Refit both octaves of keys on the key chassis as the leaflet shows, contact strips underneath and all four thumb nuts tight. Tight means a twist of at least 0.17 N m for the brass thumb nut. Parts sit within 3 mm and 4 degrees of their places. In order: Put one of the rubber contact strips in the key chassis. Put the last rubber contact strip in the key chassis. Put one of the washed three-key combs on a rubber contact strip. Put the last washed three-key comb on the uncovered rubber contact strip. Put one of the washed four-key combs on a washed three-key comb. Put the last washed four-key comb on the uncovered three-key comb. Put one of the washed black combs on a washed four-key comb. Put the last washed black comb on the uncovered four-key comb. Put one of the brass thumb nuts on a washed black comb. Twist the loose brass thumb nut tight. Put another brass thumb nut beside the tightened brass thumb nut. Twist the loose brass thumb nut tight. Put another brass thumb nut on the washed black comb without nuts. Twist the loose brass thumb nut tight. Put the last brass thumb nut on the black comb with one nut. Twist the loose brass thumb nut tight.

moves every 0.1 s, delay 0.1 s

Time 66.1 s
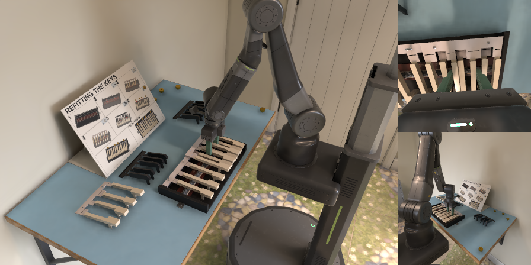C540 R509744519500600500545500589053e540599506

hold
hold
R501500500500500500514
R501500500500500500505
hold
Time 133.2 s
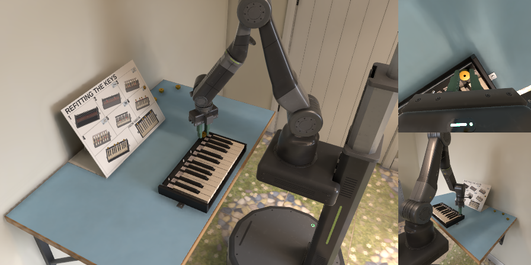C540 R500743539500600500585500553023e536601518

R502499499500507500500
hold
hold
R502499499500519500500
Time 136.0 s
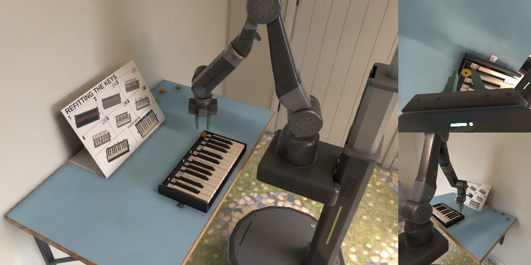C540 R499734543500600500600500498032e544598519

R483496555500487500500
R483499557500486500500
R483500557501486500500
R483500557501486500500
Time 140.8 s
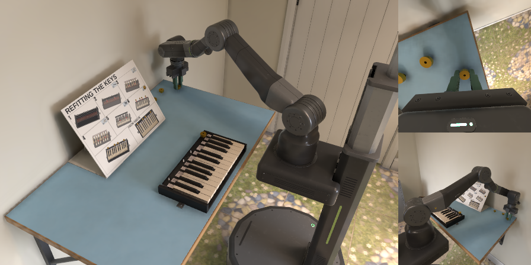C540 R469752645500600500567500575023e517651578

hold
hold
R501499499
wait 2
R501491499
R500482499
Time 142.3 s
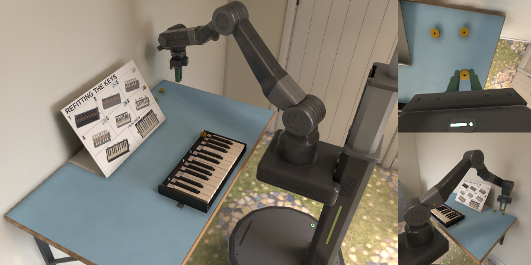C540 R471731626499600500517500599023e523629565

R510499441500452499500
R509499441499452500500
R509499441499452500500
R510499441500452500500
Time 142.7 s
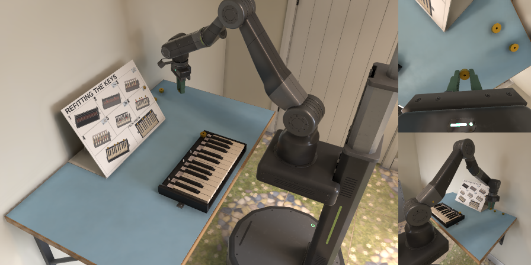C540 R475731601500600500448500585023e527617551

R510499441500451500500
R510499441500451500500
R509499442499452500500
R509499442499452500500
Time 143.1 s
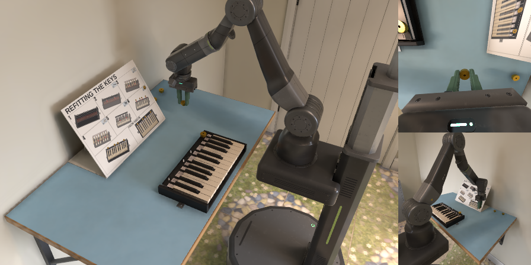C540 R479731576500600501404499530023e531608537

R509499442500452500500
R510499441500452500500
R510499442499452500500
R510499442499452500500
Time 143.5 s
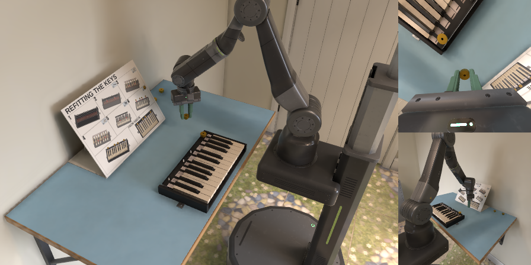C540 R483731551500600501408500460023e535602524

R509500442499452500500
R509500442500453500500
R509503446500455500500
R508505453499460500500
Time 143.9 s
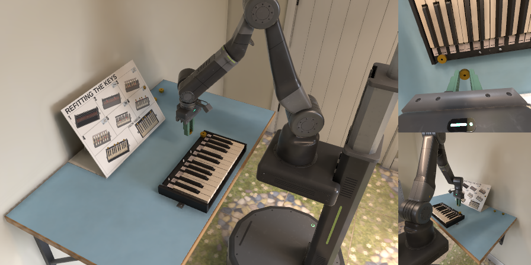C540 R486731526500600501456501410023e540599512

R506509468499473499500
R503511483499486500500
R501508494499495500500
hold
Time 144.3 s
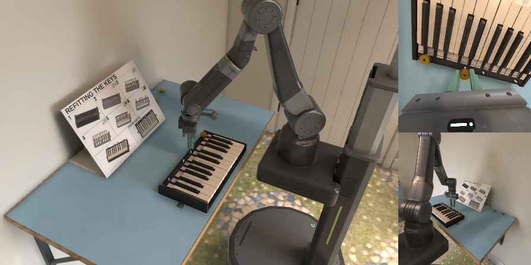C540 R489735514500600500490500401023e539600505

hold
hold
hold
hold
R501500500
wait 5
R501500502
hold
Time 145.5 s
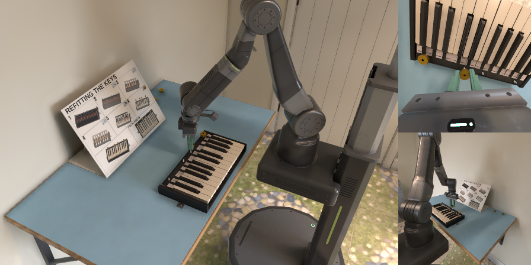C540 R488736514500600500490500401023e539600504

hold
hold
R501504500
R500508501
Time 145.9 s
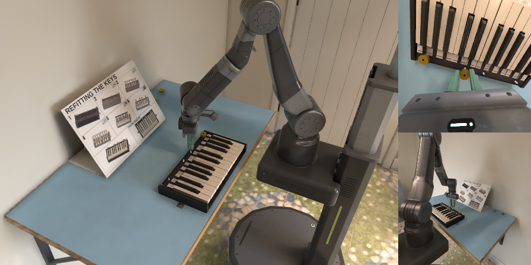C540 R488736514500600500490500401023e538600505

R500510501
R500509500
R501508500
R501507500
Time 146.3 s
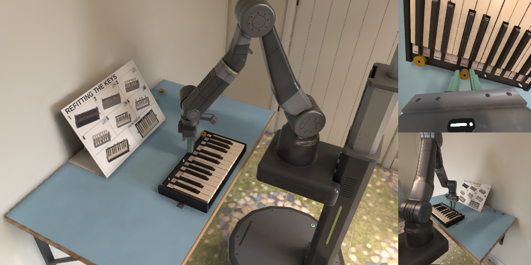C540 R488741514500600500490500401023e535602504

hold
R501501501
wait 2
R501501501501525500500
R501501501501550500500
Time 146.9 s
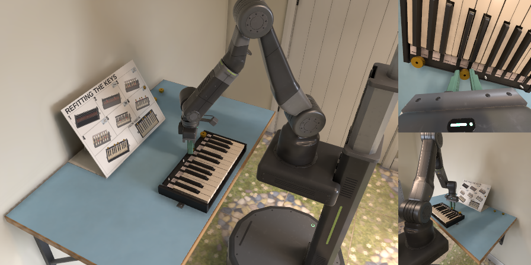C540 R488742514500600500490500401023e533603504

R501501501501560500500
R501501501501561500500
R501501501501562500500
R501501501501562500500
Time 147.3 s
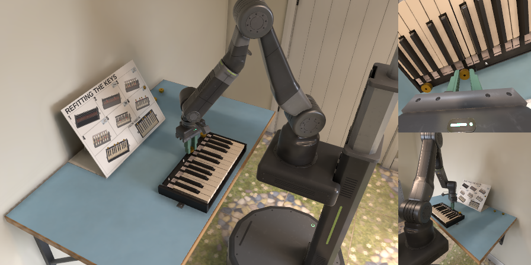C540 R488742514500600500422500437023e533603504

R501501501501561500500
R501501501501561500500
R501501501500562500500
R501501501500562500500
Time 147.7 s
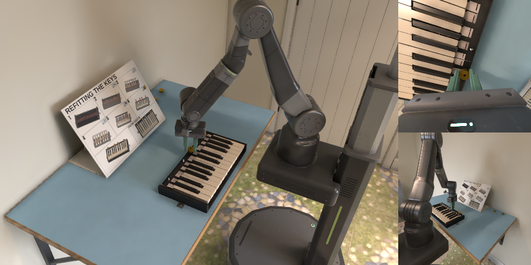C540 R488742514500600500402500522023e533603504

R501501501500562500500
R501501502500562500500
R501501502500561500500
R501501502500561500500
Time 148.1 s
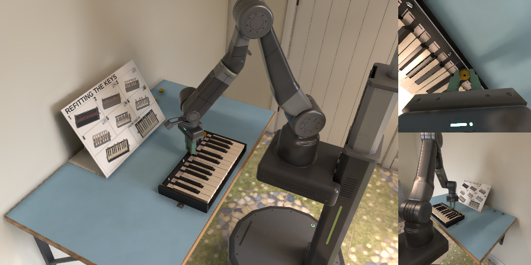C540 R488742514500600500457500590023e533603504

R501501501500562500500
R501501501500562500500
R501501501500562500500
R501501501500562500500
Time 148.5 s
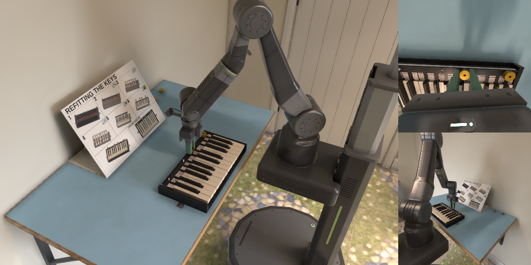C540 R488742514500600500543500590023e533603504

R501501501500562500500
R501501501500561500500
R501501501500561500500
R501501501500562500500
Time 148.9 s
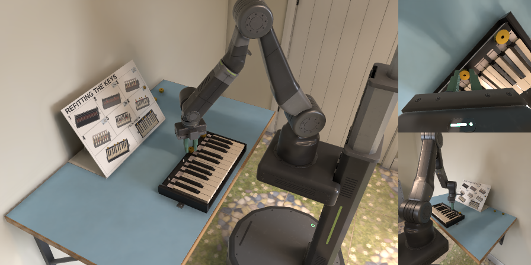C540 R488742514500600500597500522023e533603504

R501501501500562500500
R501501501500562500500
R501500501500562500500
R501501501500557500515
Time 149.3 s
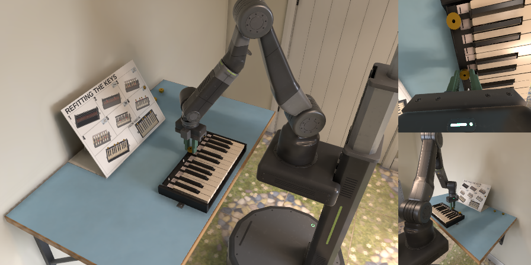C540 R488742514500600500578500438023e533603504

R501501501500536500509
R501501501500514500500
hold
R501501501500501500500
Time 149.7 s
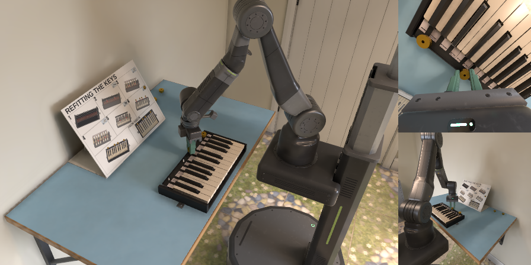C540 R488742514500600500535500406023e533603504

hold
R501499501500496500500
R501499500500477500500
R501499500500456500500
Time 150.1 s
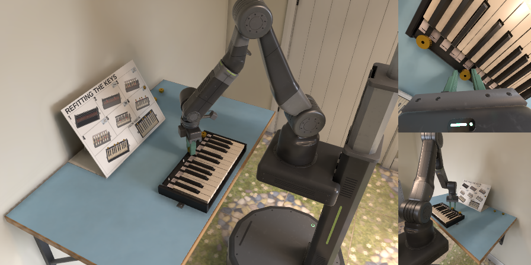C540 R488742515500600500536500407032e533603504

R501499500500446500500
R501499500500444500500
R501500500500444500500
R501500500500444500500
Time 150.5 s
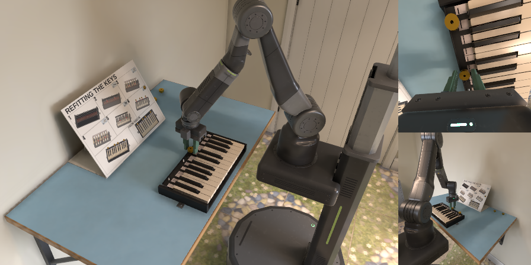C540 R488742515500600500589500453032e533603504

R501499501500444500500
R501499501499444500500
R501500500499444500500
R500500500500444500500
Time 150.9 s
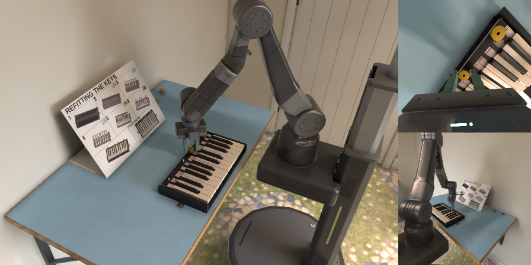C540 R488742515500600500594500534032e533603504

R501499500500444500500
R501499500500444500500
R501499501500444500500
R501500500500443500500
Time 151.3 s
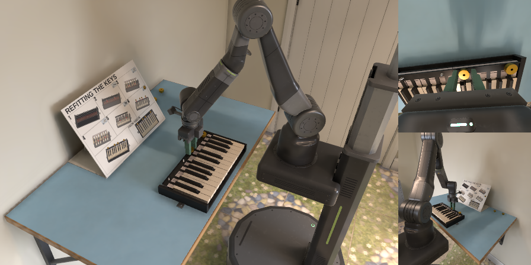C540 R488742515500600500539500592032e533603504

R501500500500443500500
R501500500500444500500
R501499501500444500500
R501499501500444500500
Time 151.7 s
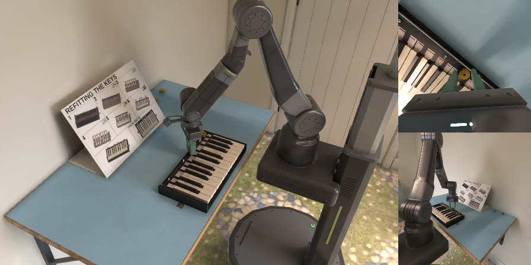C540 R488742515500600500458500591032e533603504

R501499500500444500500
R501500500500444500500
R500500500500444500500
R500499500500444500500
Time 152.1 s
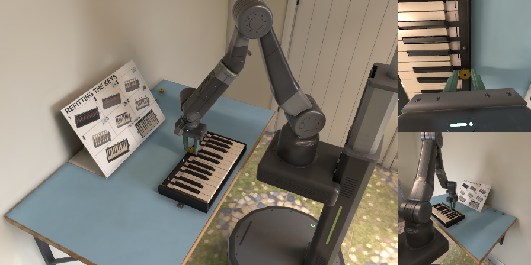C540 R488742515500600500405500530032e533603504

R501499500500444500500
R501499501500444500500
R501500501499444500500
R501499500499447500469
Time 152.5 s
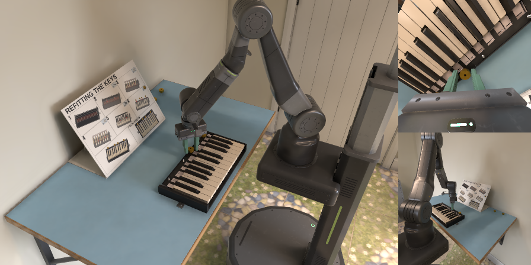C540 R488742515500600501413500450032e533603504

R501499500500466500500
hold
hold
hold
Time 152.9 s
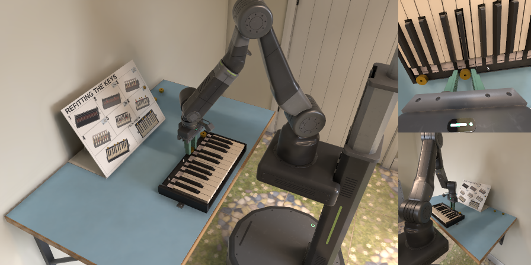C540 R488742514500600500448500414023e533603504

hold
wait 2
R502500501500525500500
R502500501500550500500
R502500501500561500500
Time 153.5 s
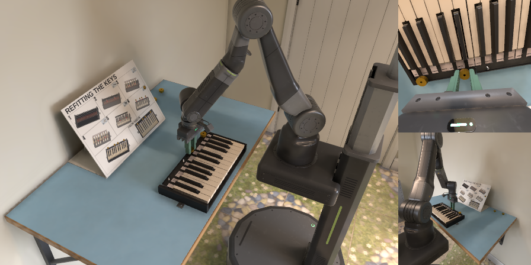C540 R488742514500600500438500422023e533603504

R502500501500562500500
R502500501500562500500
R502500501500562500500
R502500501500562500500
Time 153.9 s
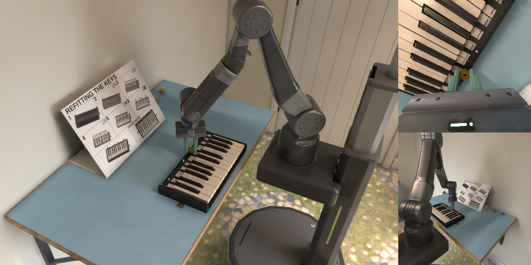C540 R488742514500600500400500499023e533603504

R502500501500562500500
R502500501500562500500
R502500501500562500500
R502500501500562500500
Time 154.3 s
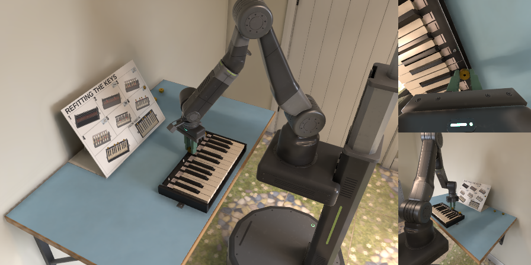C540 R488742514500600500437500578023e533603504

R502500501500562500500
R502500501500562500500
R502500501500562500500
R502500501500563500500
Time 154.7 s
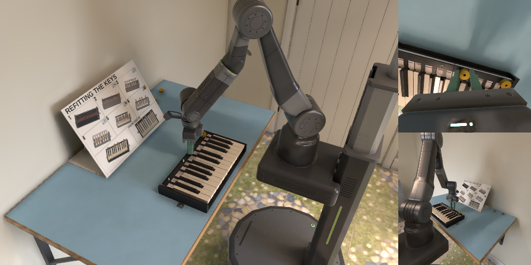C540 R488742514500600500521500598023e533603504

R502500501500563500500
R502500501500562500500
R502500501500562500500
R502500502500562500500
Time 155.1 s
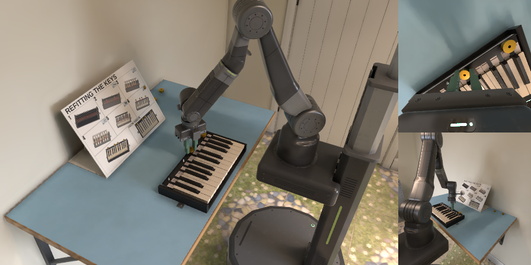C540 R488742514500600500590500544023e533603504

R502500502500562500500
R502500502500562500500
R502500502500562500500
R502500501500562500500
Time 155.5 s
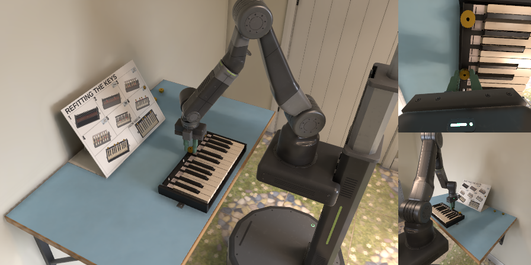C540 R488742514500600500590500457023e533603504

R502500501500558500514
R502500501500537500509
R502500502500515500500
hold
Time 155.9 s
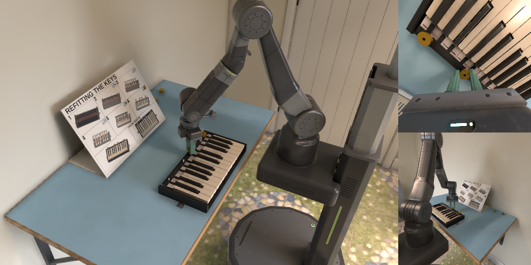C540 R488742514500600500537500407023e533603504

hold
R501500500
R501500500500496500500
R501499500500477500500
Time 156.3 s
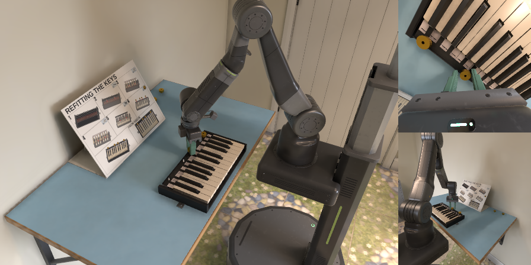C540 R488742515500600500534500406032e533603504

R501499500500457500500
R501499500500446500500
R501500500500444500500
R501500500500444500500
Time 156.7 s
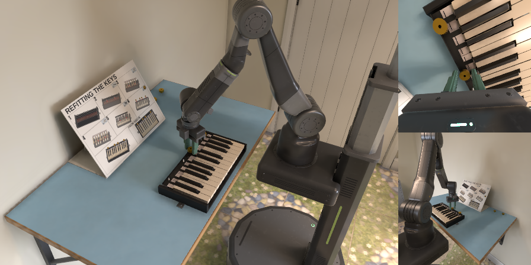C540 R488742515500600500577500436032e533603504

R501500500500444500500
R501499500499444500500
R501499501499444500500
R501499501500443500500
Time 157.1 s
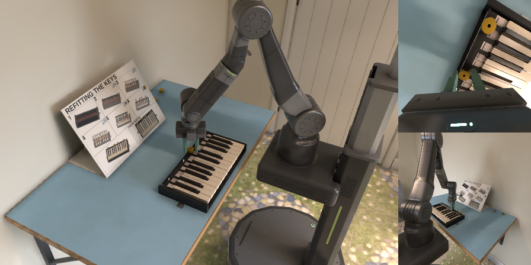C540 R488742514500600500599500513032e533603504

R501499500500443500500
R501499500500444500500
R500500500500444500500
R501500500500444500500
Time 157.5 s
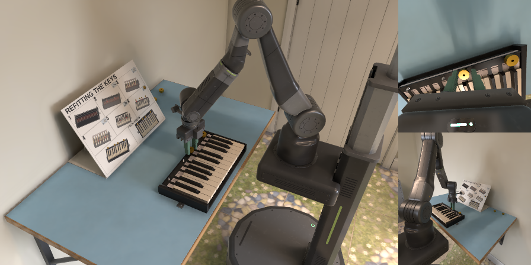C540 R488742515500600500557500582032e533603504

R501500500500444500500
R501499501500444500500
R501499501500444500500
R501499500500444500500
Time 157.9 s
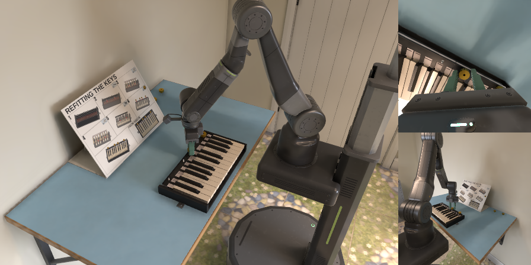C540 R488742515500600500478500597032e533603504

R501500500500444500500
R501500500500444500500
R501499501500444500500
R501499500500443500500
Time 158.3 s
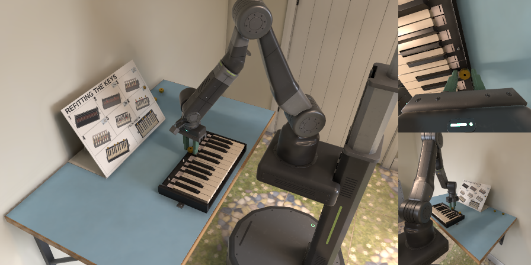C540 R488742515500600500413500550032e533603504

R501499500500443500500
R500500500500444500500
R500500501500444500500
R501499501499444500500
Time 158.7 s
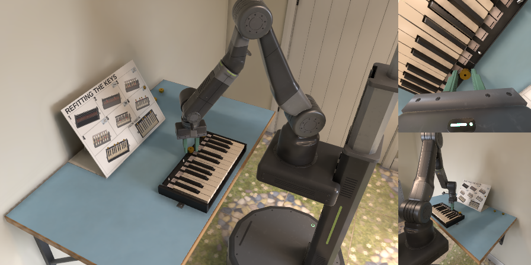C540 R488742515500600501405500469032e533603504

R501499500499448500469
R501499500500467500500
hold
R501500500500498500500
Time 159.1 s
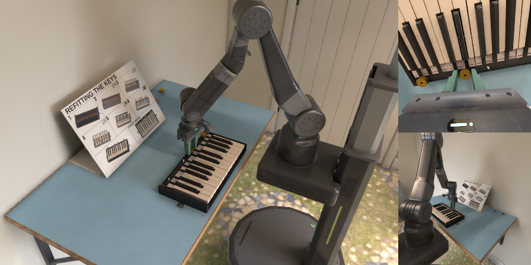C540 R488742515500600500447500415032e533603504

hold
hold
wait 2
R502500501500525500500
R502500501500550500500
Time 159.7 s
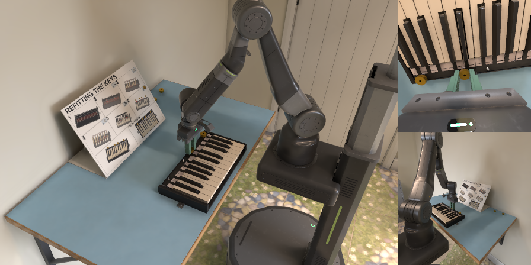C540 R488742514500600500448500414023e533603504

R502500501500561500500
R502500501500562500500
R502500501500562500500
R502500501500561500500
